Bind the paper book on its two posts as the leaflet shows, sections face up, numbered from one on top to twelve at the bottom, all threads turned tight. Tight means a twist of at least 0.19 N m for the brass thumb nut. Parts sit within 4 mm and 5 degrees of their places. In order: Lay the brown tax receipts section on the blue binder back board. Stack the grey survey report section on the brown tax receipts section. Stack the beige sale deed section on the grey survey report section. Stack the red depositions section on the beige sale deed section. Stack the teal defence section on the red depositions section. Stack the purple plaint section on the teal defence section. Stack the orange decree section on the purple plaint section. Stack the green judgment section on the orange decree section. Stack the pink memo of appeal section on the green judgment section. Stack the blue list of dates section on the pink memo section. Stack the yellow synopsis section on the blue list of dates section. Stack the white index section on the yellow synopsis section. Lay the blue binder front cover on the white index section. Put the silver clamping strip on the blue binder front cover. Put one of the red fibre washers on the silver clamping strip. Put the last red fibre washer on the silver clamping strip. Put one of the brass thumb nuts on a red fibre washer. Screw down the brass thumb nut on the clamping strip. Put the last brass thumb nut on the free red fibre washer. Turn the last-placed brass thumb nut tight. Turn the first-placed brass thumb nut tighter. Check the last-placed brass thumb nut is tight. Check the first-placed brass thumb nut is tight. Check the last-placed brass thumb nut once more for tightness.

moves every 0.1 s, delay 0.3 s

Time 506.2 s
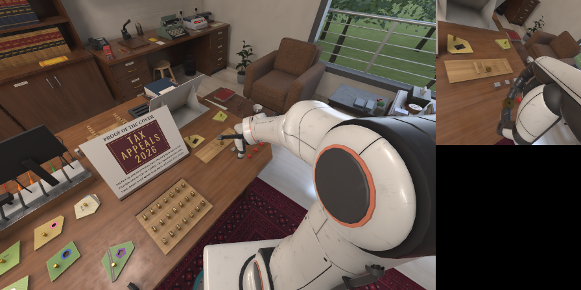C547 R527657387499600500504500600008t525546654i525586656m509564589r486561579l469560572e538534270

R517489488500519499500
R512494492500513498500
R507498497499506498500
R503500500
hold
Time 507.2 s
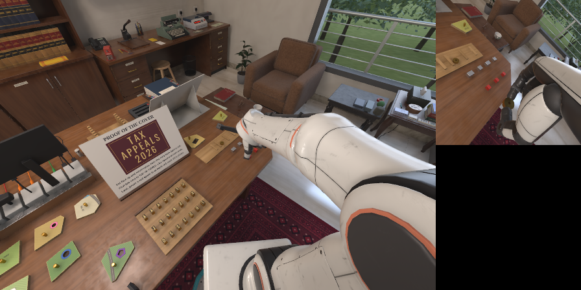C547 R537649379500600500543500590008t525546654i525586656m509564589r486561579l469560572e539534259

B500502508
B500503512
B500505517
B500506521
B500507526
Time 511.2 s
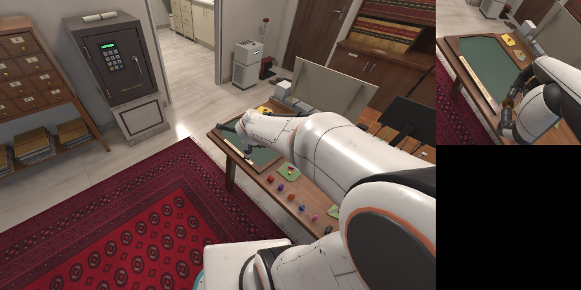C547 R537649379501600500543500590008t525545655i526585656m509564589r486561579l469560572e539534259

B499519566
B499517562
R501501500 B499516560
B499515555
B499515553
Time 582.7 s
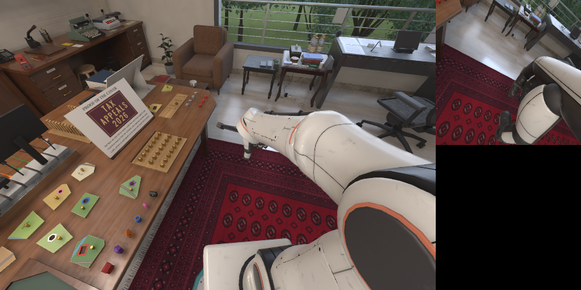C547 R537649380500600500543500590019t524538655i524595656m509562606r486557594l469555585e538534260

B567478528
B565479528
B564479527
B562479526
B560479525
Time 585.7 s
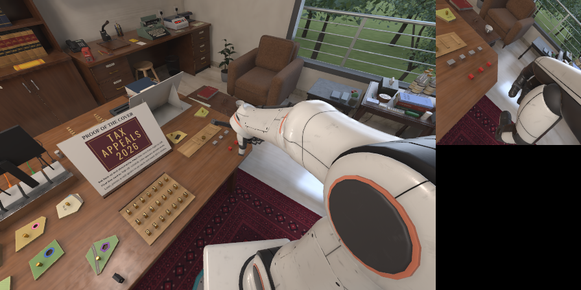C547 R530649388500600500537500593019t524538655i524595656m509562606r486557594l469555585e538534268

R478521529503483502500
R482517524503485502500
R484516522502486502500
R485515521502488502500
R484516520502488502500
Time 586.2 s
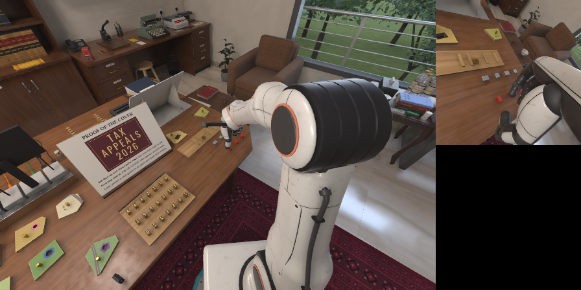C547 R512663409501600498497502600019t524538655i524595656m509562606r486557594l469555585e533539295

R484516520502488501500
R483516522501487501500
R481518525501485502500
R479520528501484502500
R478521531502483502500
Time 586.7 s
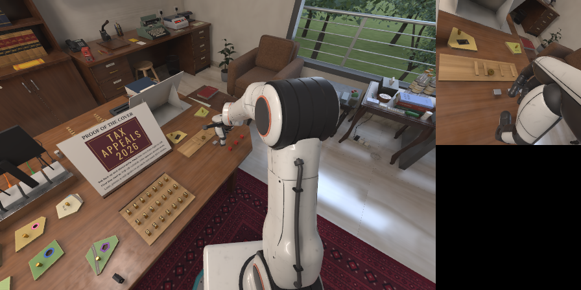C547 R503672421501600499472501596019t524538655i524595656m509562606r486557594l469555585e530546310

R475524536502480502500
R474527540501478502500
R476526539501480502500
R480521534502483502500
R486514524502488502500
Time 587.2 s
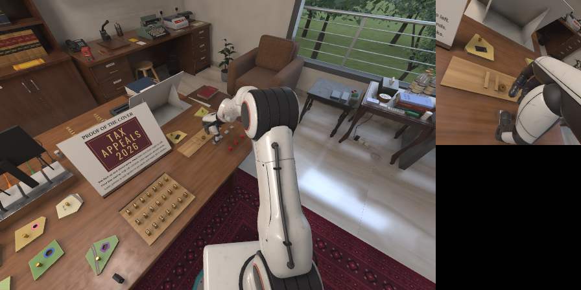C547 R492684438502600499443502582019t524538655i524595656m509562606r486557594l469555585e528562330

R493508514502493502500
R498503506502497502500
hold
hold
hold
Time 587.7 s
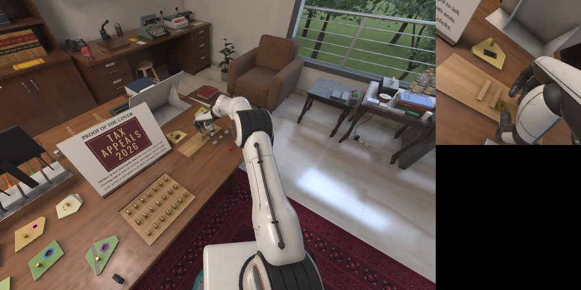C547 R482694453502600499422502562019t524538655i524595656m509562606r486557594l469555585e525586345

R499508500
R497517501
R497521500500500501500
R499516500501500501500
R501512499
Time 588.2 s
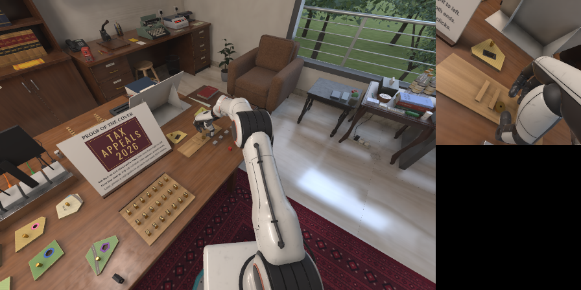C547 R482695454500600500422500562019t524538655i524595656m509562606r486557594l469555585e525587345

R500509499
R500506499
hold
R501502499t500503500i500498501
Rt501505500i501496501
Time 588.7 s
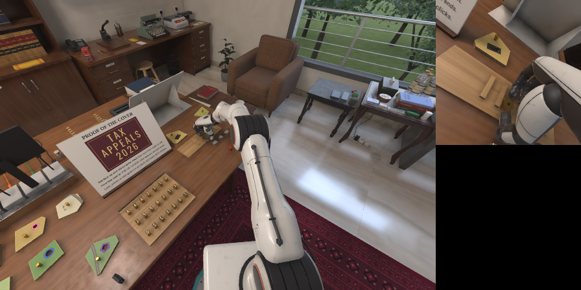C547 R481704454500600500422500562019t524538655i524595656m509562606r486557594l469555585e525592347

hold
Ri500495500
Ri500495500
Rt500502499i500495500
Rt500503500i501496501
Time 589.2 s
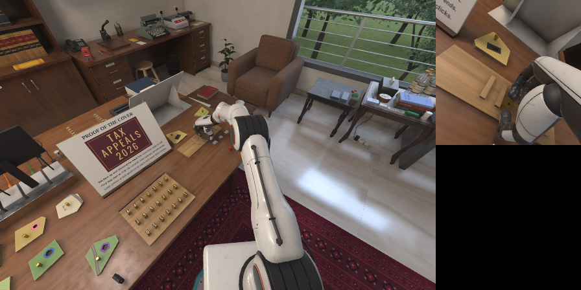C547 R481704454500600500422499562013t524542655i525592656m509562606r486557594l469555585e525593347

Rt500499500i500500501
Rt500502499i500498499m500500499r500500499l501501499
Rt501505497i501495497m500499495r500500496l501501496
Rt501508496i501492496
Rt501507497m500500495r500500496l501501496
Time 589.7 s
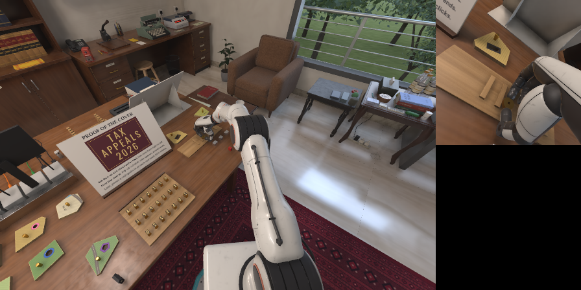C547 R481704454500600501422499562009t524544655i525587657m509562606r486557594l469555585e525593347

Rt501508498i501492498m500500495r500500496l501501496
Rr500501496
Rm500500496r500501496l500501497
R501500499m500500496r500501496l500501497
R501497499
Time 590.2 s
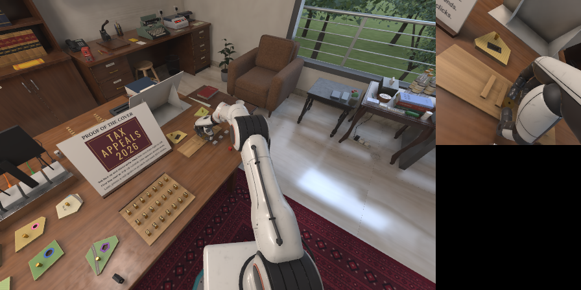C547 R481704454500600500422500562007t525545654i525585655m509561599r486557588l470557579e525593347

R501492499m500501496r500501496l500501497
R500487499
R501484498500501500500
R508481490500506500500m500502498r499502499l500501499
R516478480500512500500
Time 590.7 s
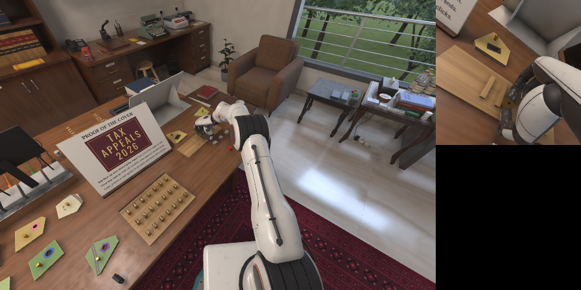C547 R481703454500600500422500562007t525545654i525585656m509561592r486558582l469558574e525591347

R522475471500517500500
R525474466499519500500
R528473462499520500500
R531472458499522499500
R530475460499521499500
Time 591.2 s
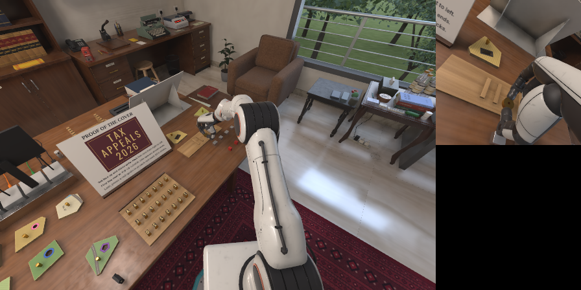C547 R486692447499600501433499574008t525545654i525585656m509564589r486560580l469560572e527574338

R525481466498518499500
R521487471498515499500
R518489476499512499500
R517490479499510499500
R517491481498509498500
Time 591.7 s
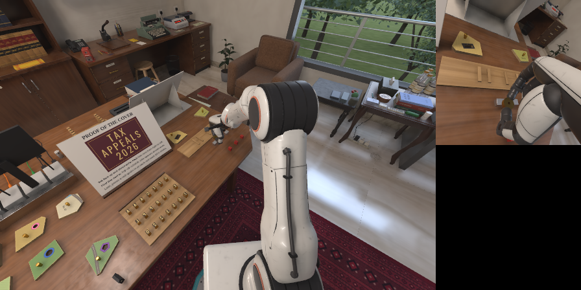C547 R501677427498600501467498594008t525545654i525585656m509564589r486560580l469560572e530550317

R516492481498509498500
R515491482499509499500
R516489480499511499500
R518487479499512499500
R521485475499514499500
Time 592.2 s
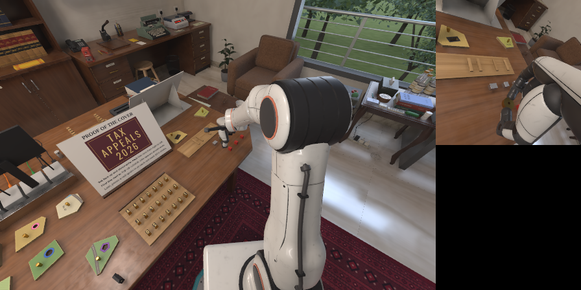C547 R509671415499600501487499599008t525545654i525585656m509564589r486560580l469560572e532543304

R525482467499518499500
R529478461499521499500
R532476458499522498500
R532477459499521498500
R528480464498515499500
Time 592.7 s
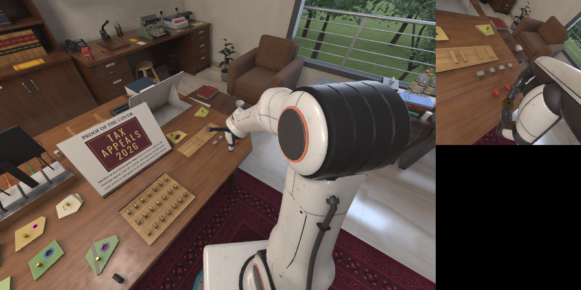C547 R519663402498600501512500599008t525545654i525585656m509564589r486560580l469560572e534536287

R522484472498509499500
R514490482
R508495491
R503499498
hold
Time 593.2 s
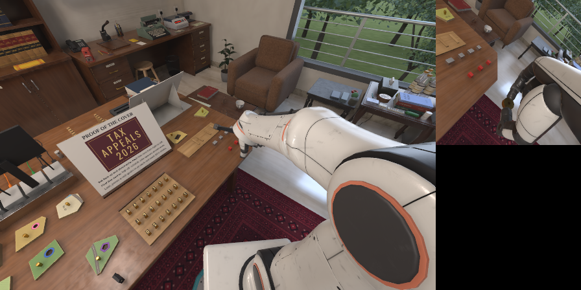C547 R534651382498600502542499591008t525545654i525585656m509564589r486560580l469560572e538534262

hold
hold
hold
hold
hold
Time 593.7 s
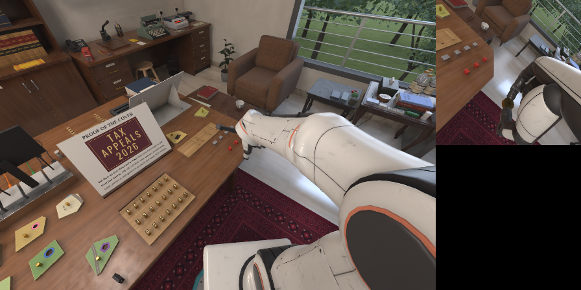C547 R536649380499600500543500590008t525545654i525585656m509564589r486560580l469560572e539534259

R501502500
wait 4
B501501503
B501502508
B501504513
B501505517
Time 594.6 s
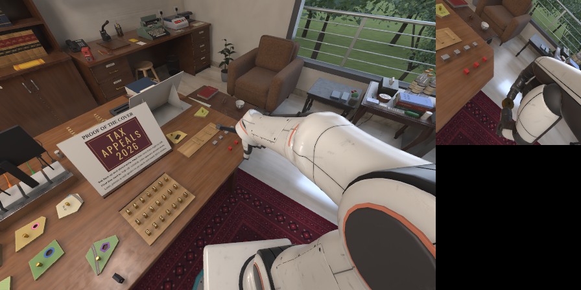C547 R536650380500600500543500590008t525545654i525585656m509564589r486560580l469560572e539534260

B501507521
B502508526
B502509531
B502511536
Ri501492496r500501499 B502513540
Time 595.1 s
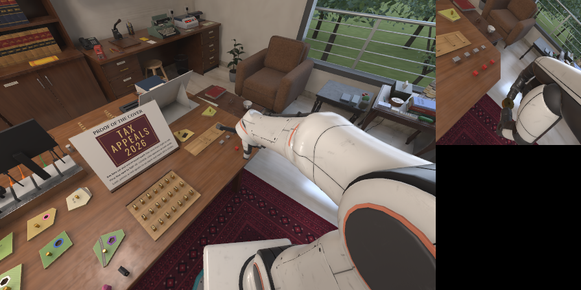C547 R536650380500600500543500590008t525545654i525585656m509564589r486560580l469560572e539534260

B503513543
B503514548
B503516552
B503517555
B503518559
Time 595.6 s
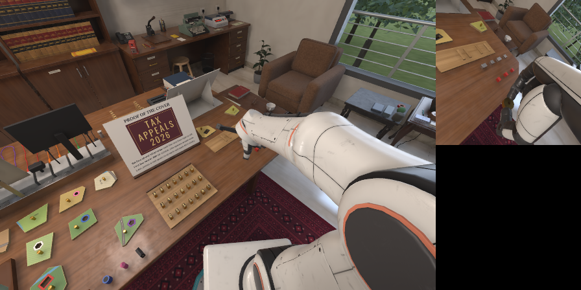C547 R537650380500600500543500590008t525545654i525585656m509564589r486561579l469560572e539534260

B503519563
B504520565
B504522569
B504522572
B503523574
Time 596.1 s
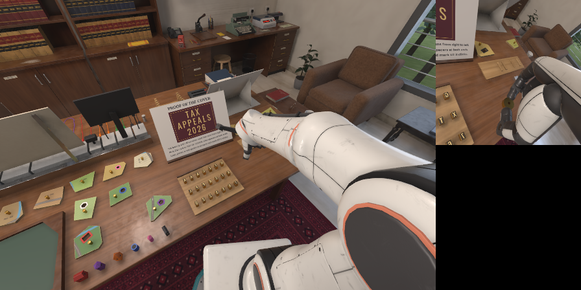C547 R536650380500600500543500590008t525545654i525585656m509564589r486561579l469560572e539534260

B504523575
B504524579
B504524580
B504526582
B504526584
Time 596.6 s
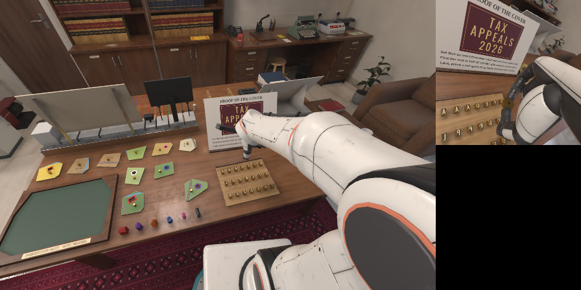C547 R536650380500600500543500590008t525545654i525585656m509564589r486561579l469560572e539534260

B504526583
B504526584
B504526586
B504526586
B504527586
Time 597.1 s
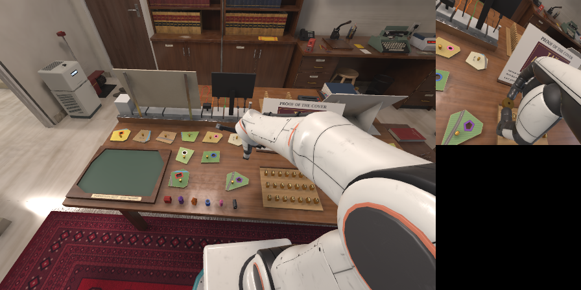C547 R537650380500600500543500590008t525545654i525585656m509564589r486561579l469560572e539534260

B504527585
B504526584
B504526584
B504526584
B504525581
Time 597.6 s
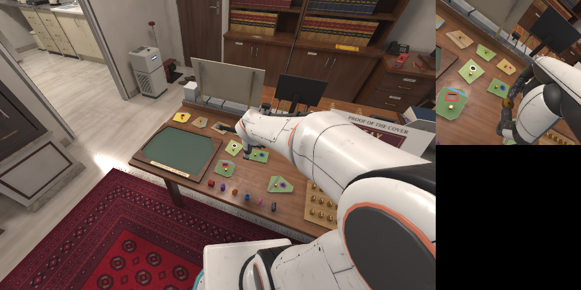C547 R536649380500600500543500590008t525545654i525585656m509564589r486561579l469560572e538534261

B504524580
B504524579
B504524577
B504523574
B503522571
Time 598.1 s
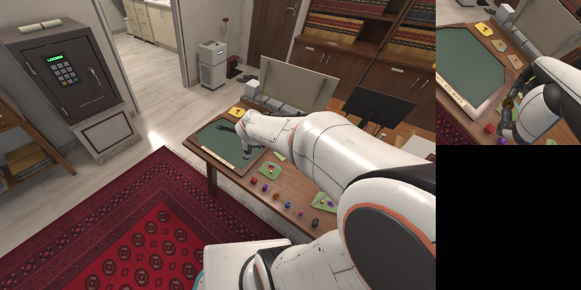C547 R537650380500600500543500590008t525545654i525585656m509564589r486561579l469560572e539534260

B503521569
B503520567
B504519563
B504518559
B503517556
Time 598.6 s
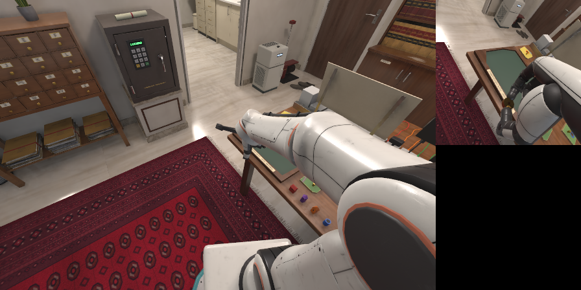C547 R537650380500600500543500590008t525545654i525585656m509564589r486561579l469560572e539534260

B503516553
B503515549
B503514544
B502512540
B502511536
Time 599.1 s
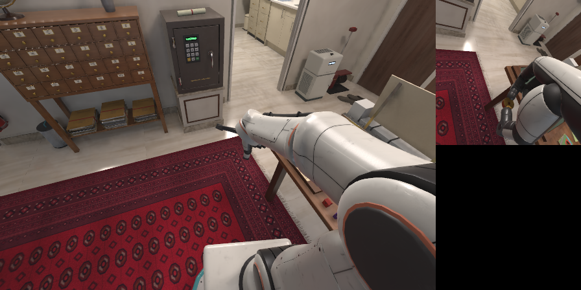C547 R537649380500600500543500590008t525545654i525585656m509564589r486561579l469560572e539534261

B502510531
B502509527
B501507523
B501505518
B501504514
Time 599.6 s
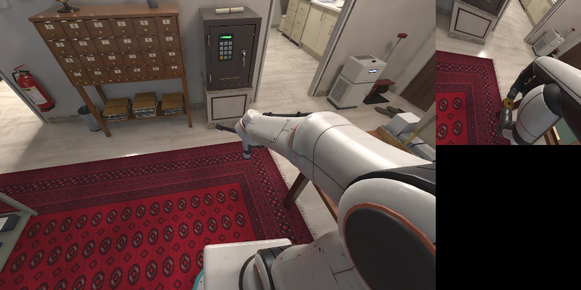C547 R536650380500600500543500590008t525545654i525585656m509564589r486561579l469560572e539534260

B501503509
hold
hold
hold
hold
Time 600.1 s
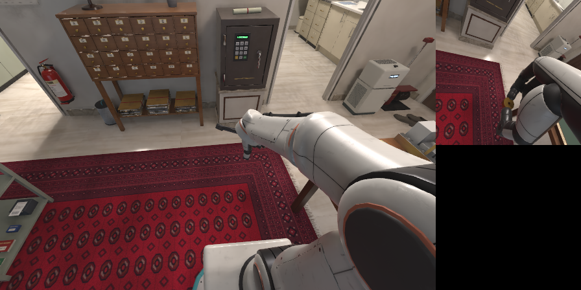C547 R537650380500600500543500590008t525545654i525585656m509564589r486561579l469560572e539534260

hold
B502500500
B507500500
B514500500
B520499501
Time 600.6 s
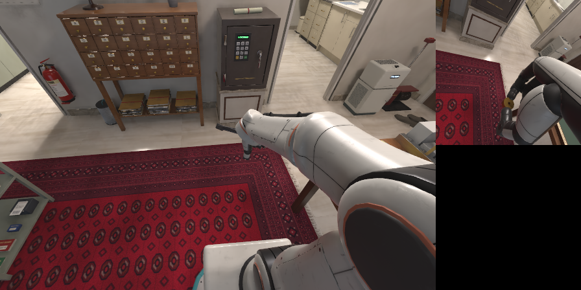C547 R536650380500600500543500590008t525545654i525585656m509564589r486561579l469560572e539534260

B526499501
Rt502507498 B532499500
B537499500
B542499501
B548499501
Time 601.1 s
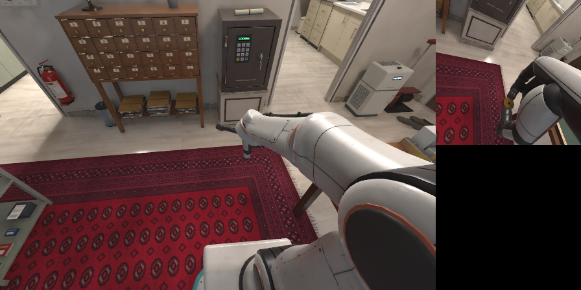C547 R536650380500600501543500590008t525545654i525585656m509564589r486561579l469560572e539534258

B552499501
B556498501
B559498501
B564498501
B567499501
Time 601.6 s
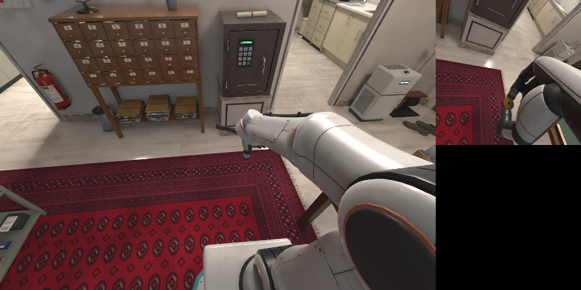C547 R537650380500600500543500590008t526545655i525585656m509564589r486561579l469560572e539534257

B568499501
B569498501
B572497501
B573498501
B572498501
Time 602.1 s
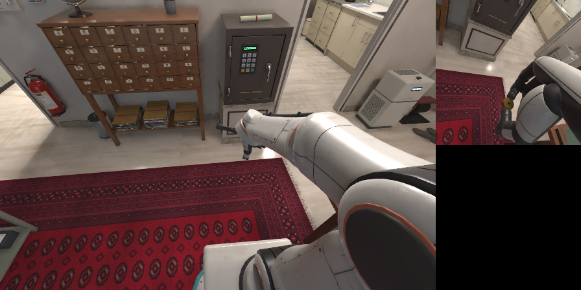C547 R537650379500600500543500590008t526545655i525585656m509564589r486561579l469560572e539534254

B572498501
B571498502
B569499502
B568499501
B566498501
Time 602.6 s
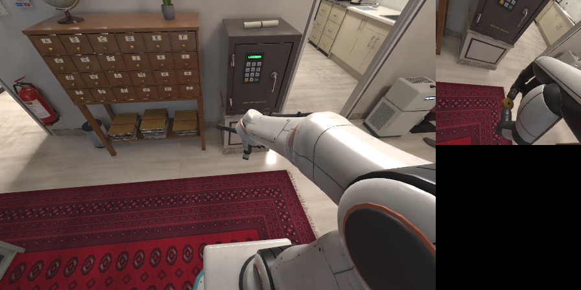C547 R536650380500600500543500590008t526545655i525585656m509564589r486561579l469560572e539534256

B563498501
B560498501
B556498501
B552499501
B547499501
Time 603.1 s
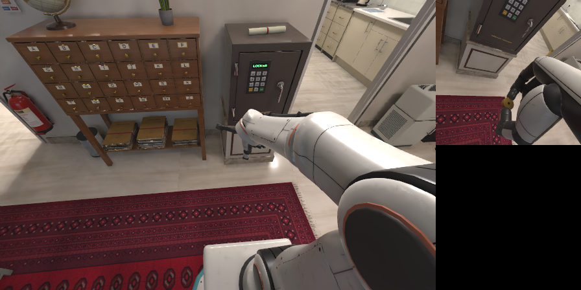C547 R536650380500600500543500590008t526545655i525585656m509564589r486561579l469560572e539534256

B541499500
B537499500
B531499501
B525499501
B519500500
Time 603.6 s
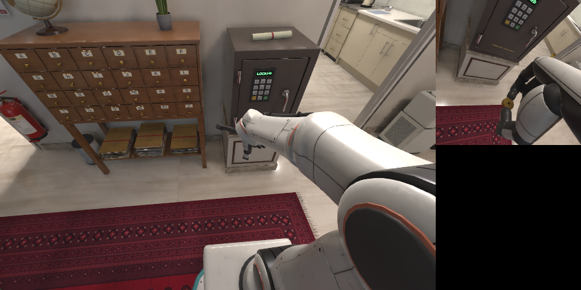C547 R536650380500600500543500590008t526545655i525585656m509564589r486561579l469560572e539534257

B514500500
B507500500
B503500499
B504500494
B509500487
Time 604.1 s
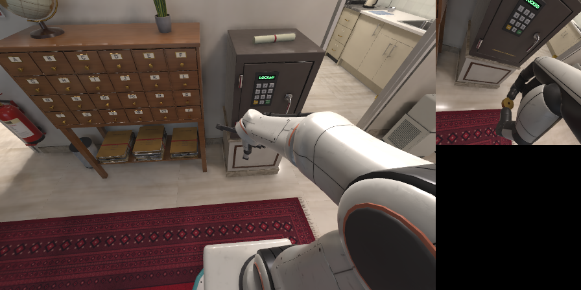C547 R537650380500600500543500590008t526545655i525585656m509564589r486561579l469560572e539534259

Rt500508498i502492496 B514499480
B519499474
B524499468
B529499461
B534499455
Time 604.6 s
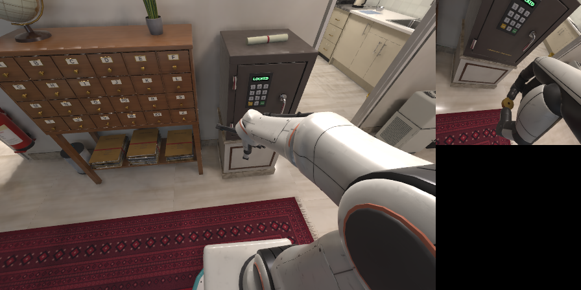C547 R537650380500600500543500590008t525545655i526585656m509564589r486561579l469560572e539534259

B537499450
B541498444
B545497438
B548497434
B551497431
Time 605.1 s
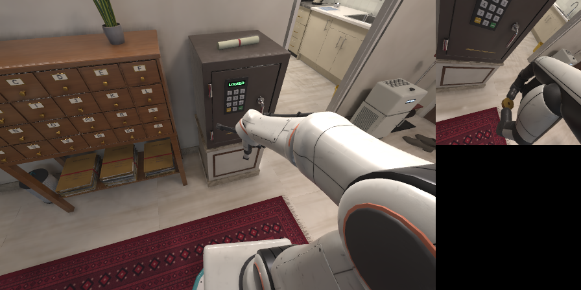C547 R537650380500600500543500590008t525545655i526585656m509564589r486561579l469560572e539534258

B554497428
B557496423
B558495421
B559495420
B560496418
